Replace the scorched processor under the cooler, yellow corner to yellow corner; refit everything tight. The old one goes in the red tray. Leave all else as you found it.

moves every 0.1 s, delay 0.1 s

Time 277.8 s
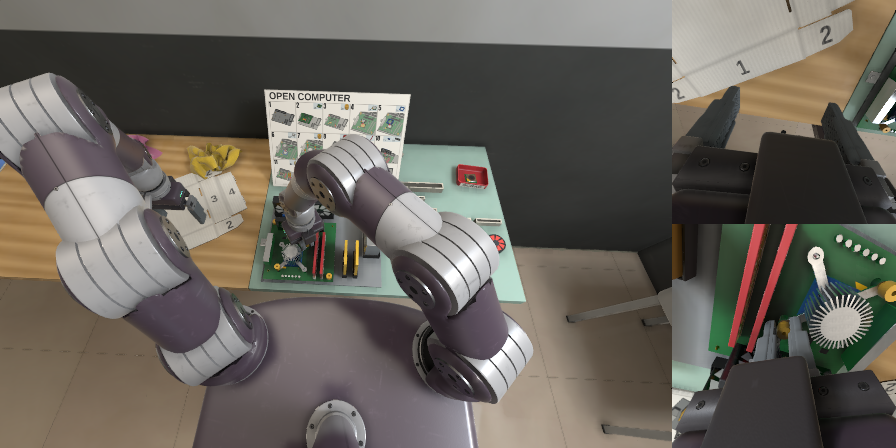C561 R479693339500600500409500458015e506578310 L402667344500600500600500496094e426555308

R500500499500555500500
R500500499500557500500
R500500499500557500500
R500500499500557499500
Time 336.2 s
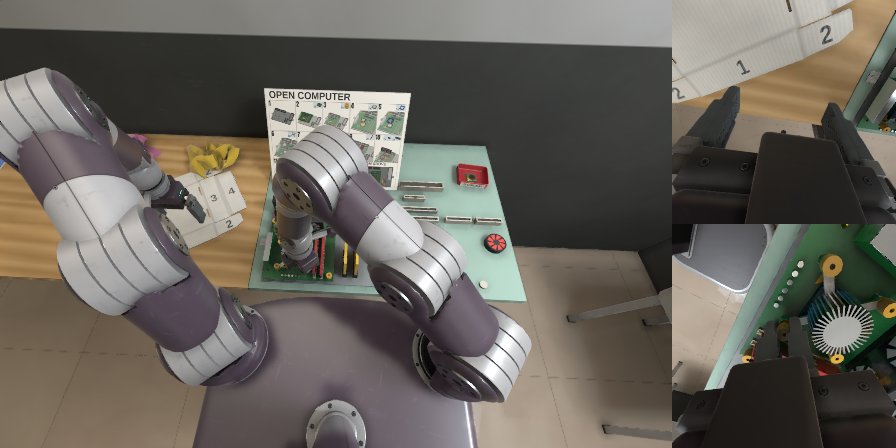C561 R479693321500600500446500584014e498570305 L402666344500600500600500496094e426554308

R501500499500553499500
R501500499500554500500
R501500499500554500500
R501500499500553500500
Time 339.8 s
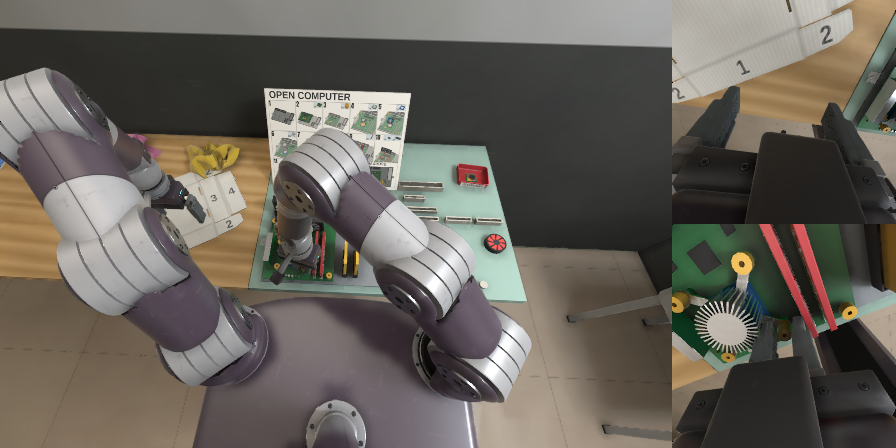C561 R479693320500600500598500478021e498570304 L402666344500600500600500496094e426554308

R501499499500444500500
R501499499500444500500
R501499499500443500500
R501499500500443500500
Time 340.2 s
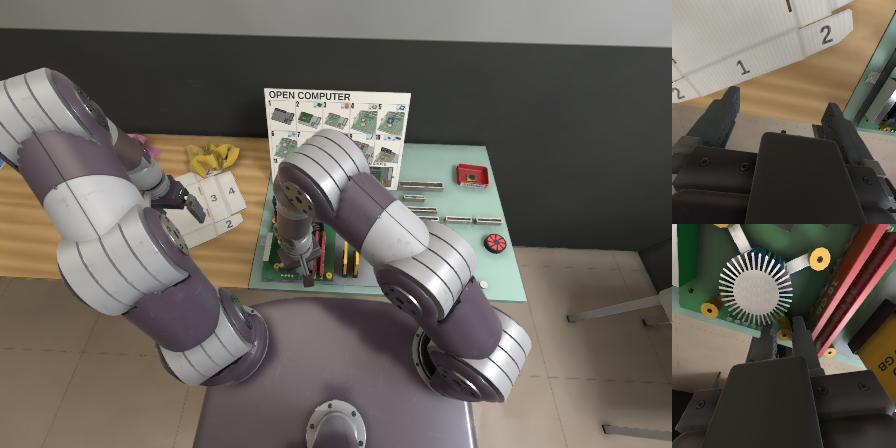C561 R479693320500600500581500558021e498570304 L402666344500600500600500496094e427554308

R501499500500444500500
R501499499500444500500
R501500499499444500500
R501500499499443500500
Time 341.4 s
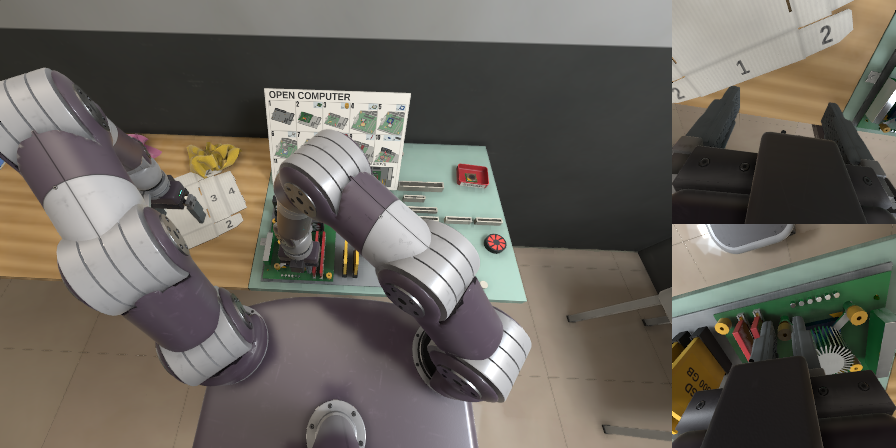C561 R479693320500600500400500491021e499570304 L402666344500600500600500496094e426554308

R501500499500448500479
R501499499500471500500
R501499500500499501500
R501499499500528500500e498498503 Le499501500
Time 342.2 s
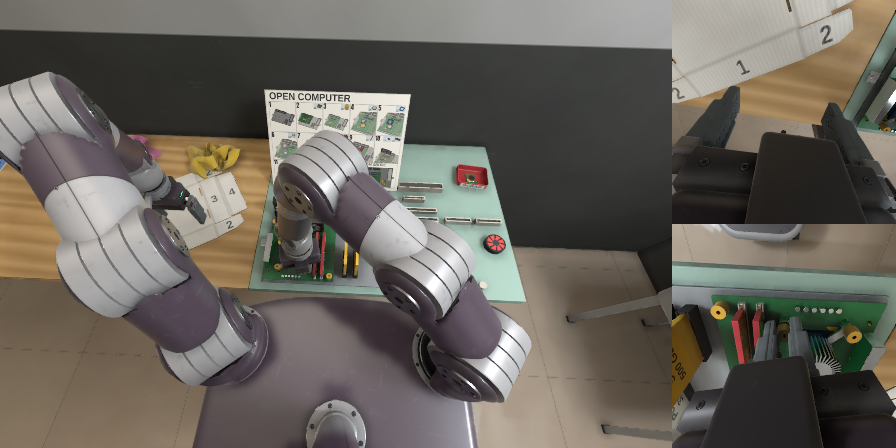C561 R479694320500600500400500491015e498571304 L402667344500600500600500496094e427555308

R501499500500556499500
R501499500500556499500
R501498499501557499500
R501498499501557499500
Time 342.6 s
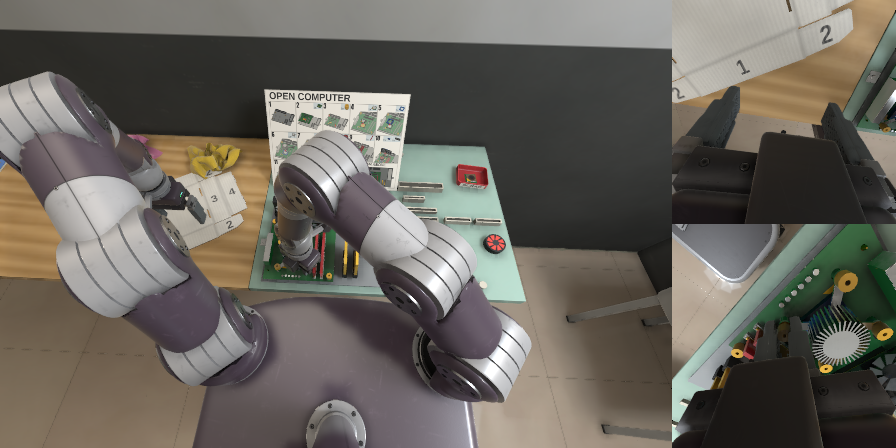C561 R479694321499600500435500576015e498571304 L402667344500600500600500496094e427555308

R501498499500556500500
R501498499500556500500
R501498499500556500500
R501498499500557500500
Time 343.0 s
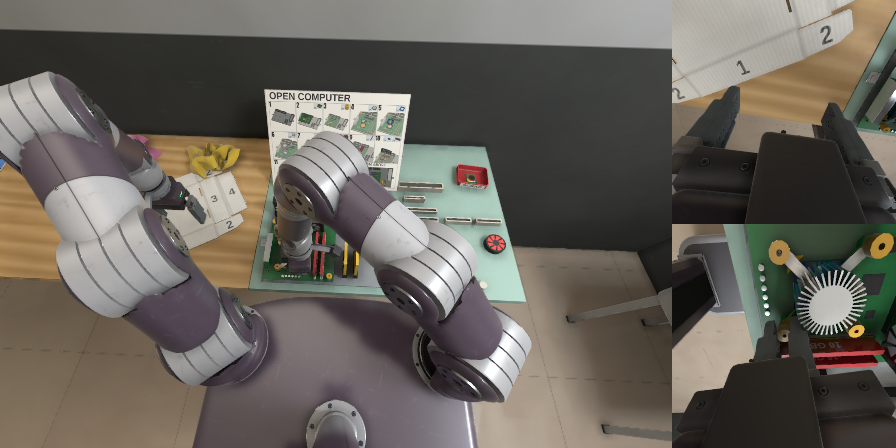C561 R479694320500600500502500600015e498571304 L402667344500600500600500496094e427555308

R501498499500557500500
R501498499500556500500
R501498499500556500500
R501498499500557499500
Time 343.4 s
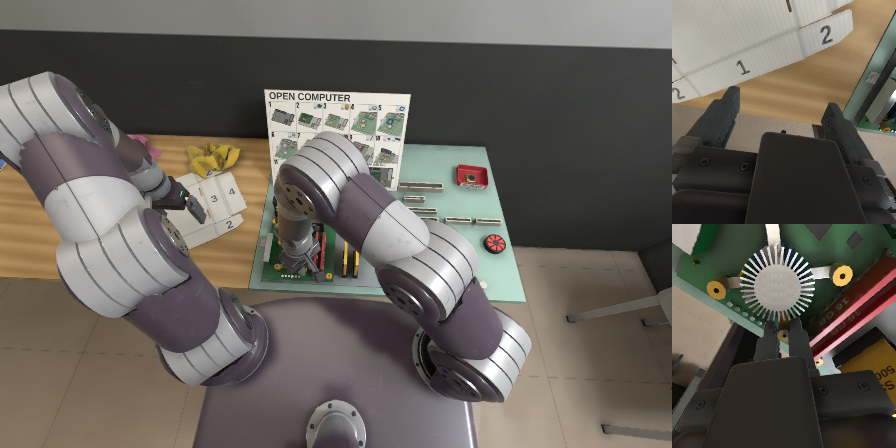C561 R479694320500600500576500566015e499571304 L402667344500600500600500496094e427555308

R501498499500557499500
R501498499500556500500
R501498499501556500500
R501498499501557499500
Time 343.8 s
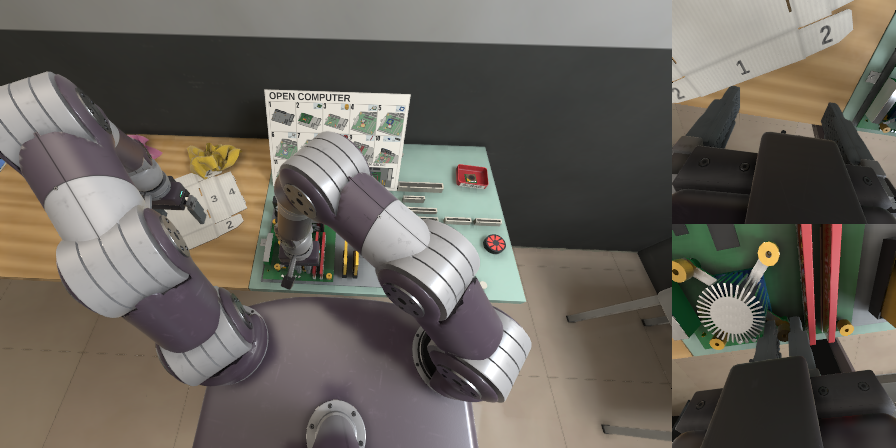C561 R479694320500600500599500488015e499572304 L402667344500600500600500496094e427555308

R501498499500557499500
R501498499500556500500
R501498499500556500500
R501498499500557500500
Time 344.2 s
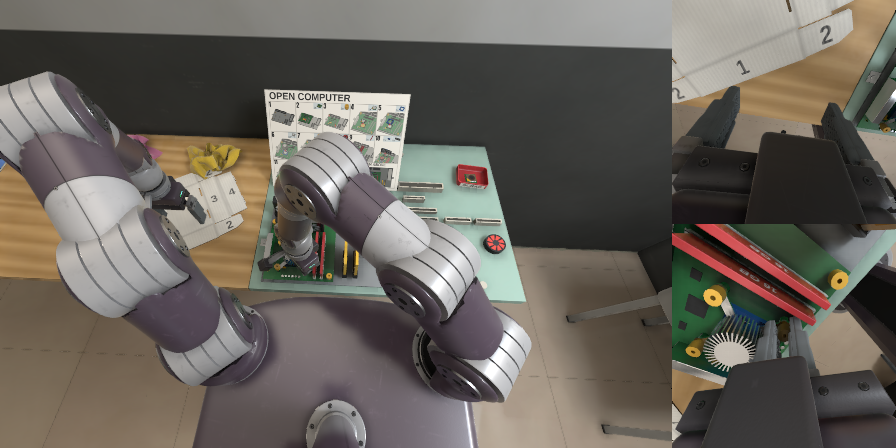C561 R479694320500600500548500413015e499572304 L402667344500600500600500496094e427555308

R501498499501557500500
R501498499501556499500
R501498499500552499500
R501498499500533500500
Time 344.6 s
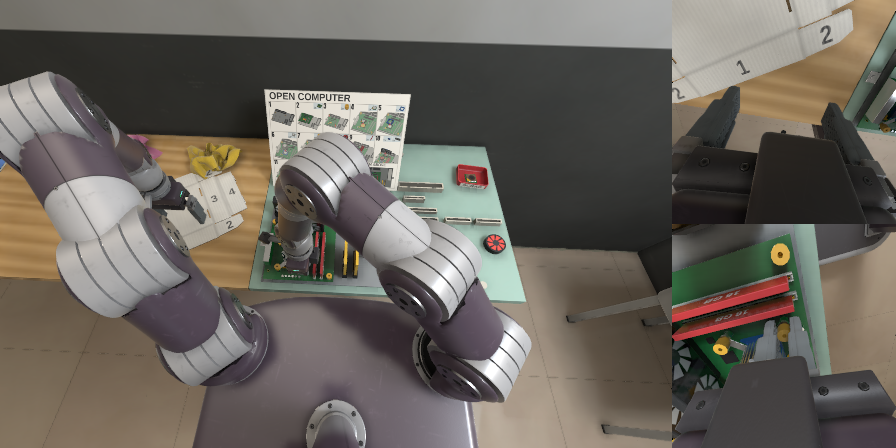C561 R479694320500600500468500405015e499572304 L402667344500600500600500496094e427555308

R501498499500513500500
hold
hold
hold
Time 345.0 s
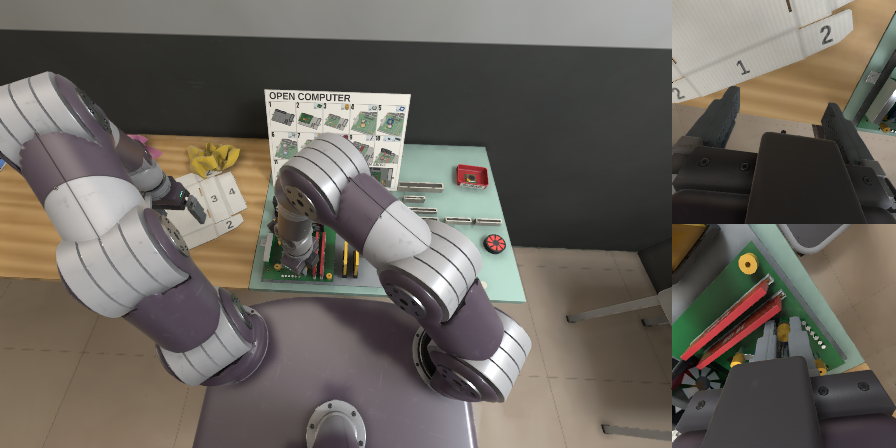C561 R479694320500600500449500414015e499572304 L402667344500600500600500496094e427555307

hold
hold
R501497499
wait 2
R501497499500495500510
R501497499500487500506
R501498499500470500500
R501500499500454500500
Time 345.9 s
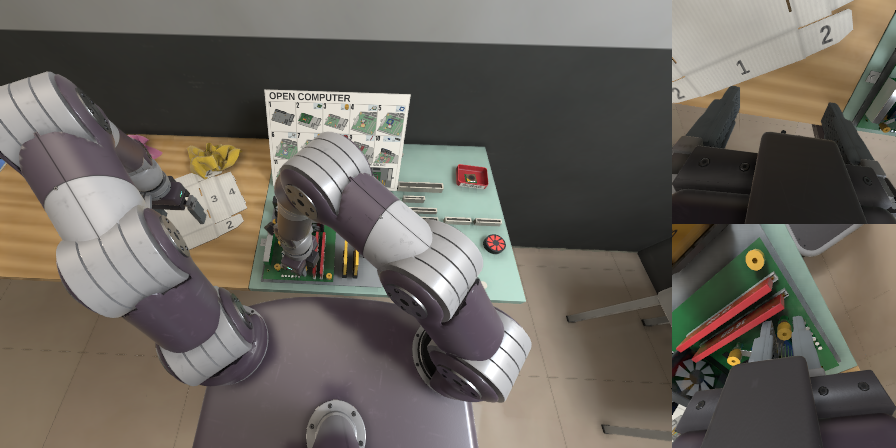C561 R479693320500600500470500405021e499571304 L402667344500600500600500496094e426555308

R501500499500445500500
R501499499500443500500
R501499499499444500500
R501499499499444500500
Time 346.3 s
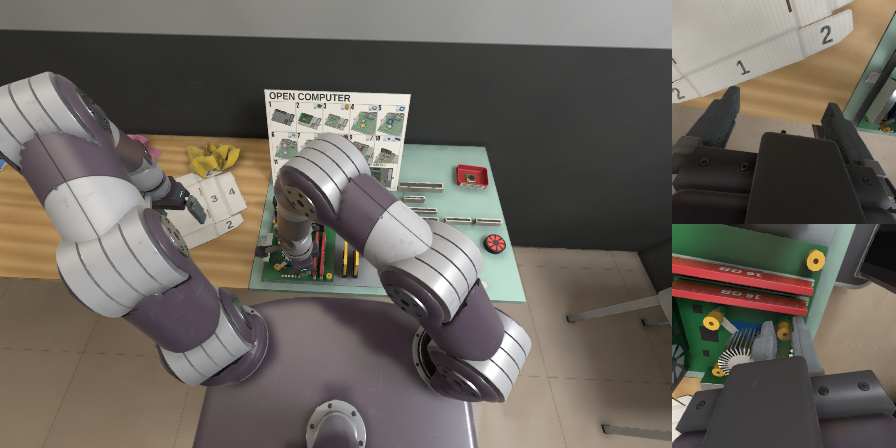C561 R479693320500600500540500408021e499571303 L402667344500600500600500496094e427555308

R501499499500443501500
R501499499500443501500
R501500499500444500500
R501499499500444500500
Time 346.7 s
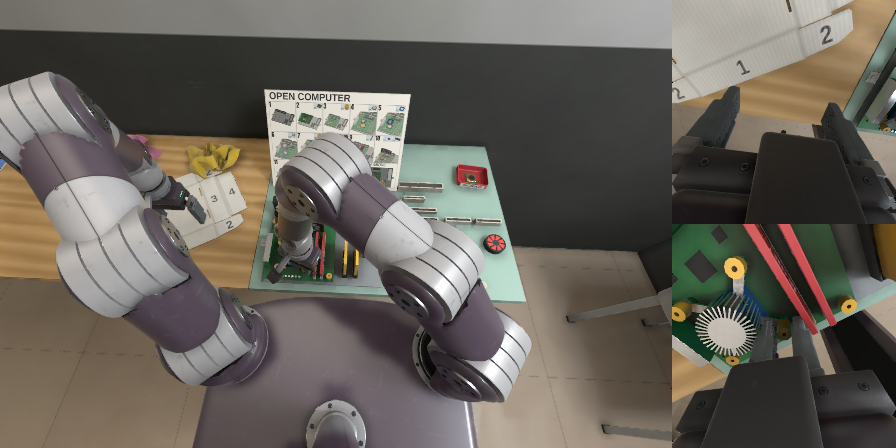C561 R479693320500600500598500478021e499571303 L402667344500600500600500496094e426555308

R501499499500444500500
R501499499500444500500
R501499499499443500500
R501499499499443500500
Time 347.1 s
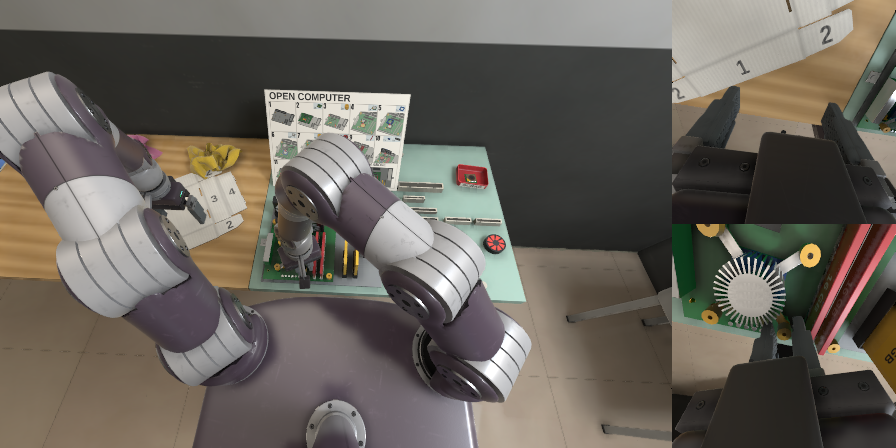C561 R479693320500600500581500558021e499571303 L402667344500600500600500496094e427555308

R501499499500444500500
R501499499500444500500
R501499499500443500500
R501500499500443501500
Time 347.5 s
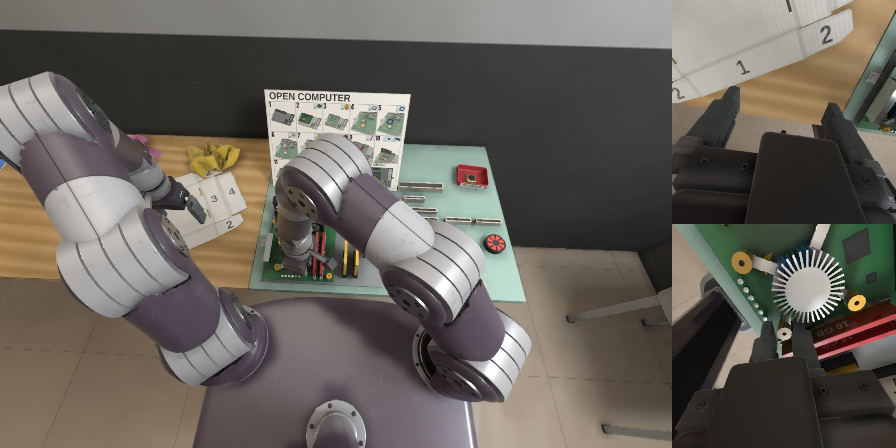C561 R479693320500600500511500599021e499571303 L402667344500600500600500496094e427555308

R500500499500444501500
R501499499500444500500
R501499499500443500500
R501499499500444500500
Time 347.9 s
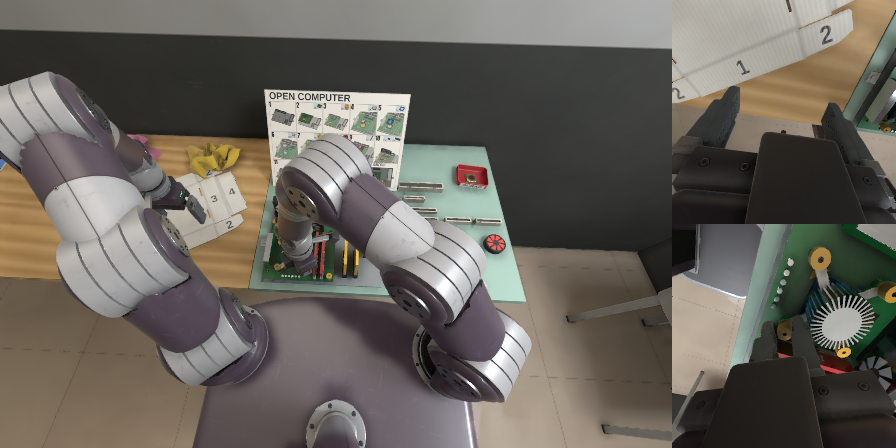C561 R479693320500600500442500581021e499572303 L402667344500600500600500496094e426555308

R501499500500444500500
R501499500500444501500
R501499499500444501500
R501499499500443500500
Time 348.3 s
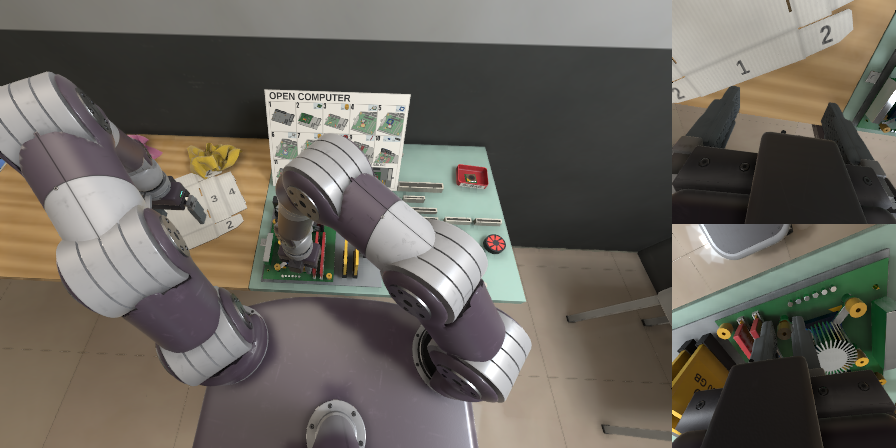C561 R479693320500600500401500512021e499572303 L402667344500600500600500496094e427555308

R501499499500443500500
R501500499500448500479
hold
R501499499500500500500
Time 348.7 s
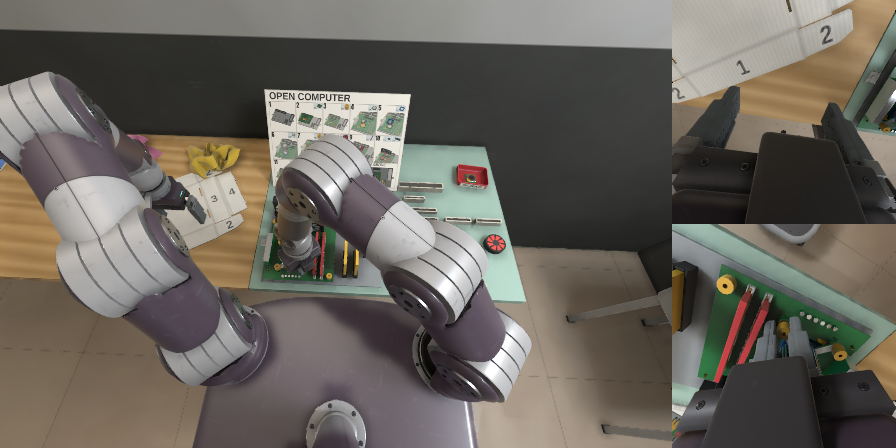C561 R479693321500600500421500439014e500572303 L402667344500600500600500496094e427555308

R502499499500527500500
R501499499500547500500
R501499499500556500500
R501499499500557500500e497499502 Le499502500
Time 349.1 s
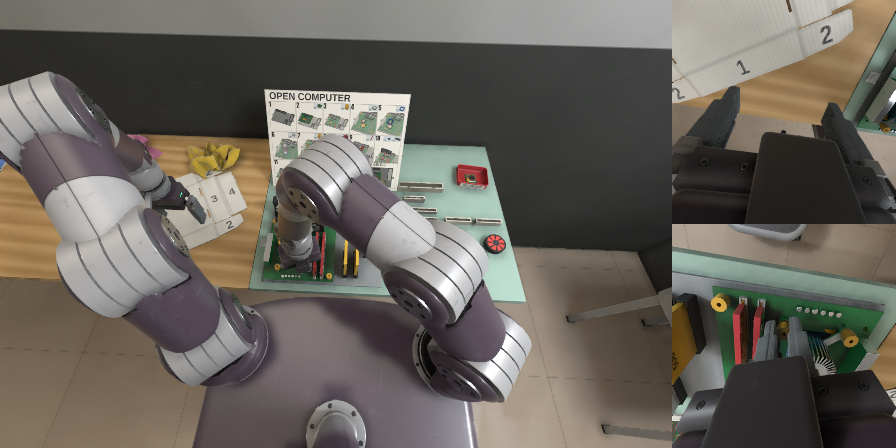C561 R479693320500600500400500492014e500572303 L402667344500600500600500496094e427555308

R501499498500556500500
R501499499500556500500
R501499499501556500500
R501499499501556499500
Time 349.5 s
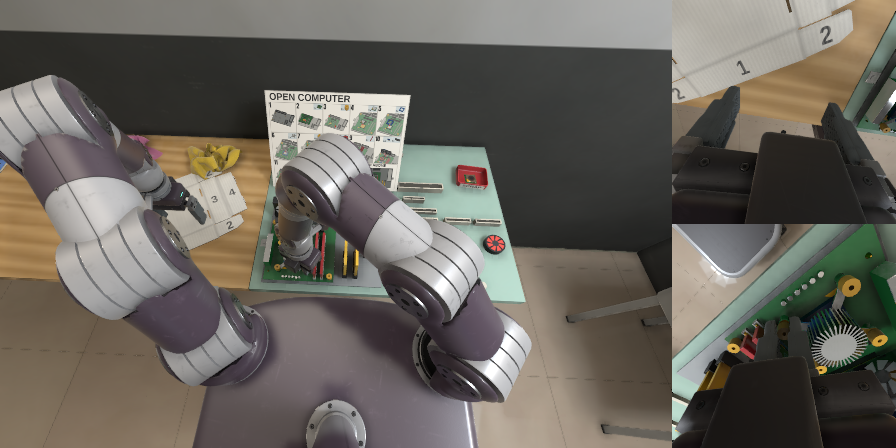C561 R479694320500600500420500561014e499572304 L402668344500600500600500496094e427556307

R501499499500557500500
R501499499500557500500
R501499499500556500500
R500499499500556500500
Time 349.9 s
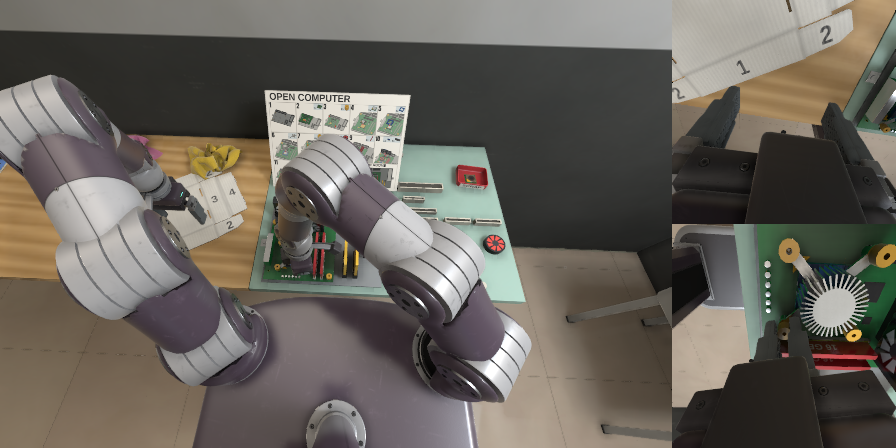C561 R479694320500600500492500600014e499572303 L402667344500600500600500496094e427556308

R500499499500557500500
R500499499500557500500
R501499499500556500500
R501499500500556500500
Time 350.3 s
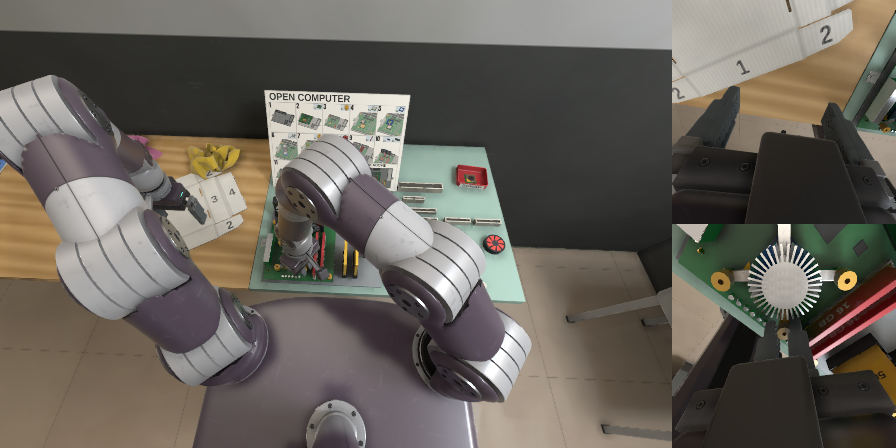C561 R479694320500600500576500565014e499572303 L402667344500600500600500496094e427556308

R501499500500557500500
R501499500500557499500
R501499500500556499500
R501499500501556499500
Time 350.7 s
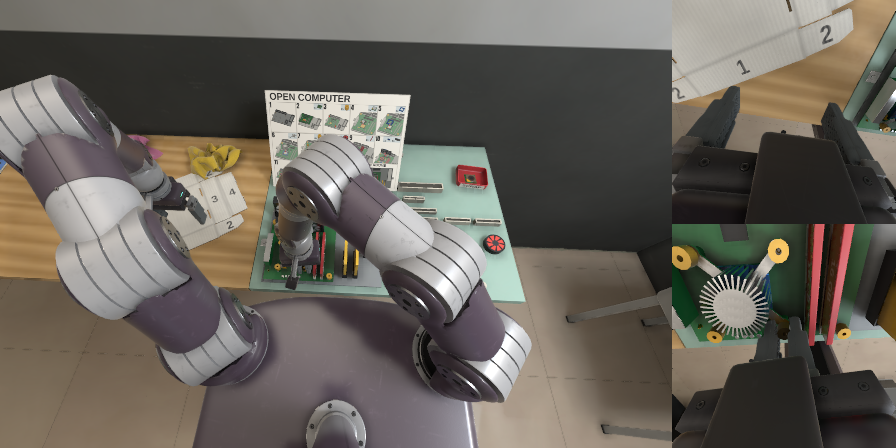C561 R479694320500600499600500498014e499572304 L402667344500600500600500496094e427556308

R501499500501556500500
R501499500501556500500
R501499500501557500500
R502499500501557500500
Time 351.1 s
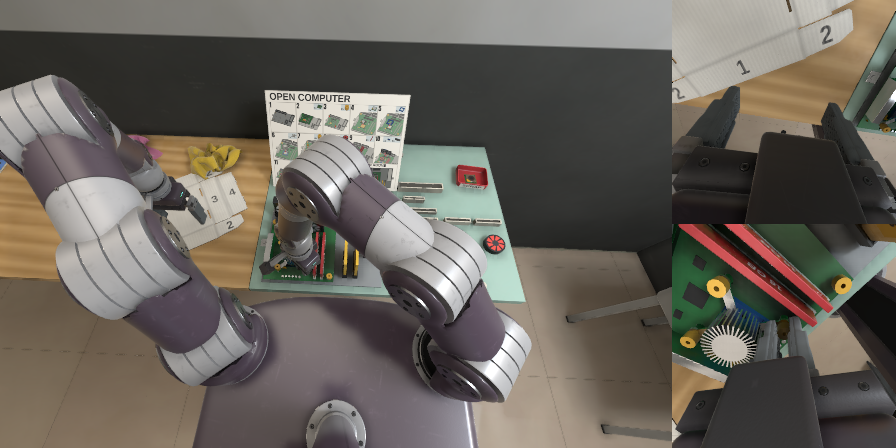C561 R479694320500600500557500418014e499572303 L402667344500600500600500496094e427556308

R502499500501556499500
R502499499500556499500
R502499499500556500500
R502499499500553500500
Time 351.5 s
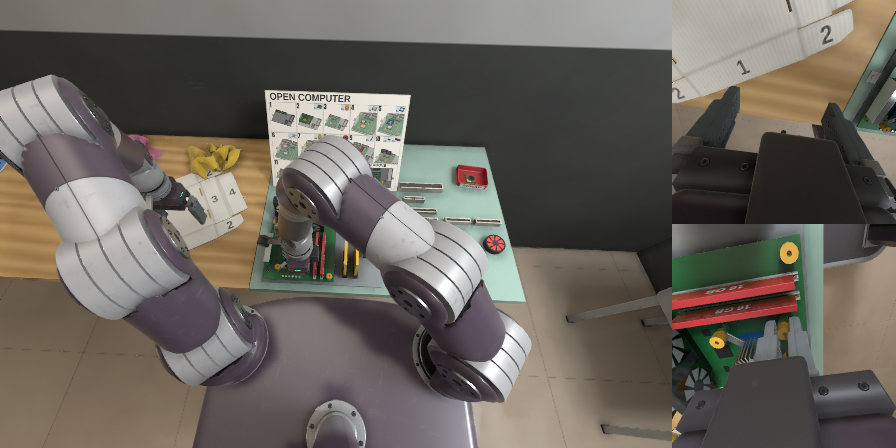C561 R479694320500600500478500403014e500572303 L402668344500600500600500496094e427556308

R502499499500534500500
hold
hold
hold
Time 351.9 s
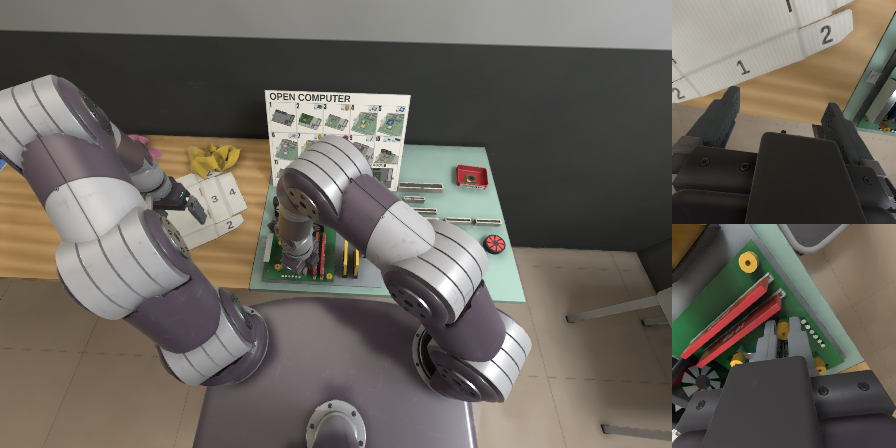C561 R479694320499600500450500414014e500572303 L402668344500600500600500496094e427556308

R502499499500495499510
R502499499500487500507
R502499499500470500500
R501499499500453500500
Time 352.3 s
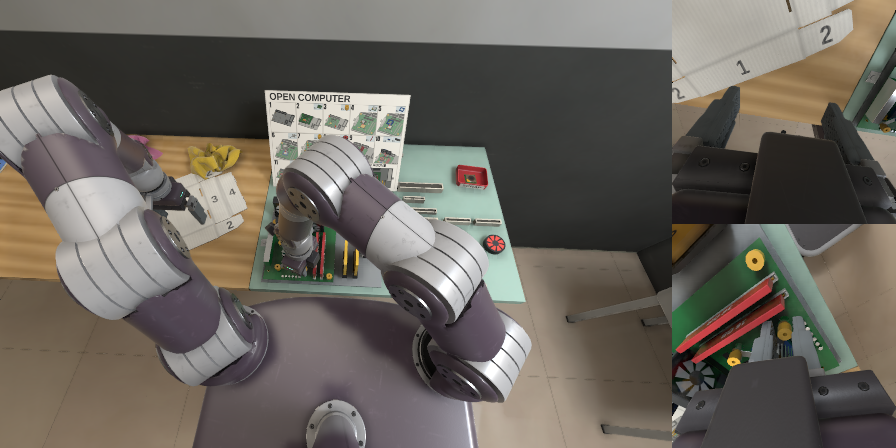C561 R479694320500600500470500405021e500572303 L402667344500600500600500496094e427556307

R500499499500445500500
R500499499500444500500
R501499499500444500500
R501499499500443501500
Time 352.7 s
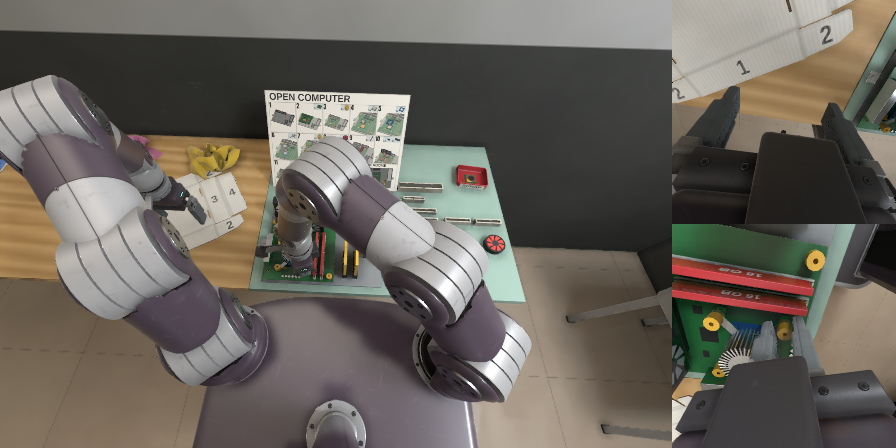C561 R479694320500600500540500408021e499572303 L402668344500600500600500496094e427556308

R501499499499443501500
R501499499499444500500
R501499499500444500500
R501499499500443500500
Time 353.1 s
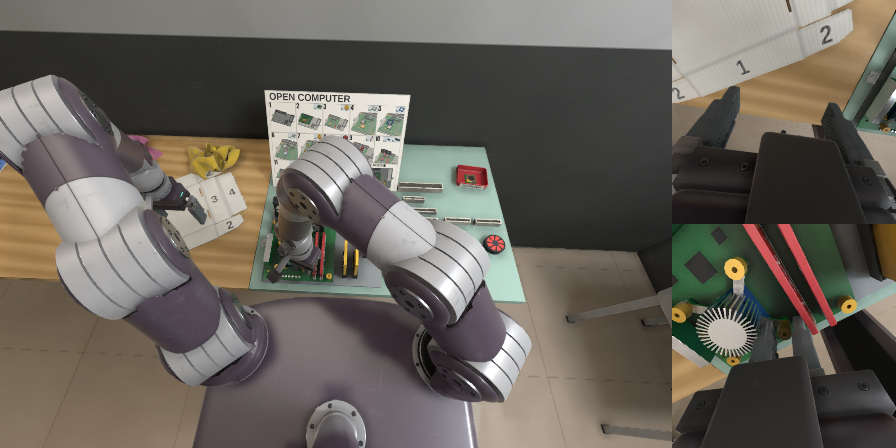C561 R479694320500600500595500468021e500572303 L402667344500600500600500496094e427556307

R501500499500443500500
R501500499500444500500
R501499499500444500500
R501499499500444500500
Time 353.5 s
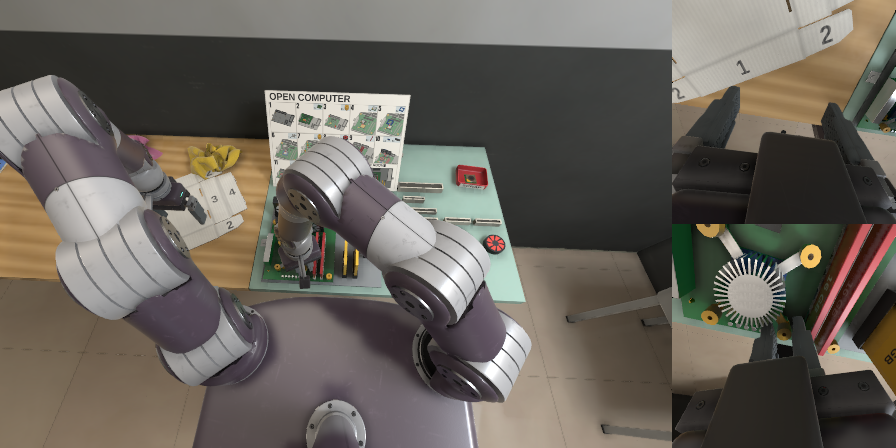C561 R479694320500600500581500558021e500572303 L402667344500600500600500496094e427556307

R501499499500443500500
R501499499499443500500
R501499499499444500500
R501499499500444501500
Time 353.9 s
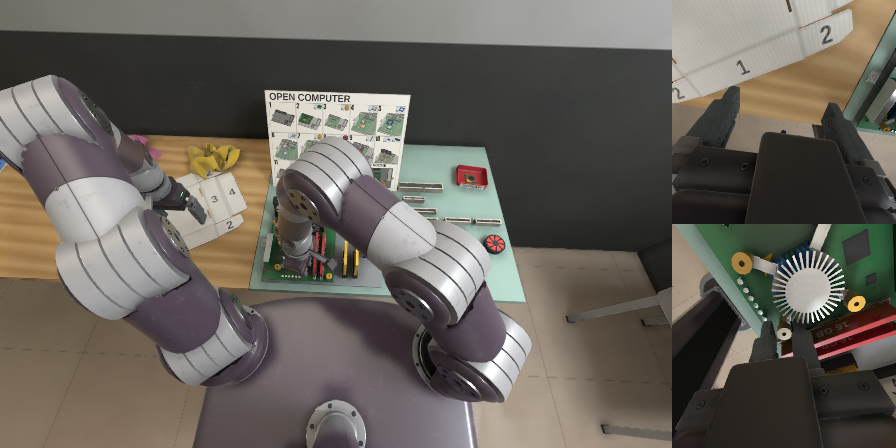C561 R479694320500600500511500599021e500572303 L402667344500600500600500496094e427556308

R501499499500444501500
R501499499500443500500
R501500499500443500500
R501500499500444500500
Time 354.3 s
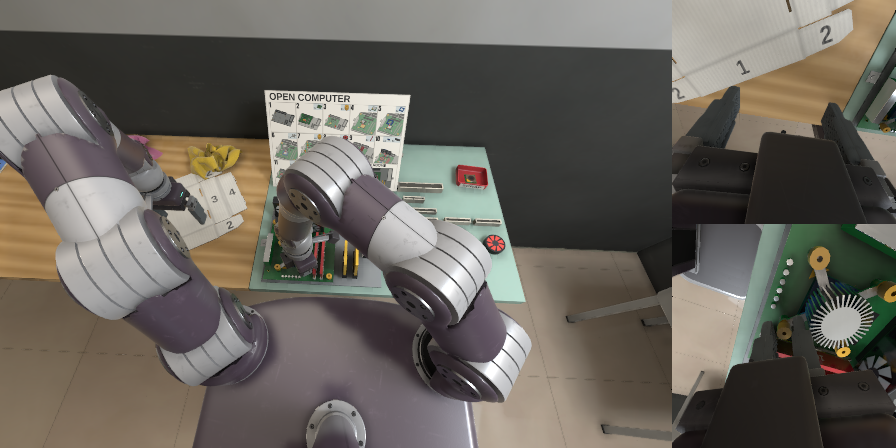C561 R479694320500600500434500575021e500572303 L402667344500600500600500496094e427556308

R501499499500444500500
R501499499500443501500
R501499499500443501500
R501499499500444500500
